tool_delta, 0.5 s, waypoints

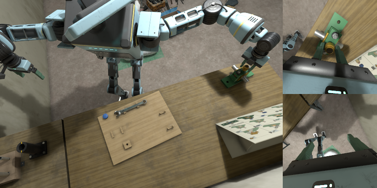R -648 726 461, 0 100 0, -99 0 16, 110. L 538 850 537, 0 100 0, 69 0 -72, 36. Base. Camera 973, -7 91 42, 100 8 0

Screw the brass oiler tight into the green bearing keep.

R500500500 L500500499500499404500 B500500500
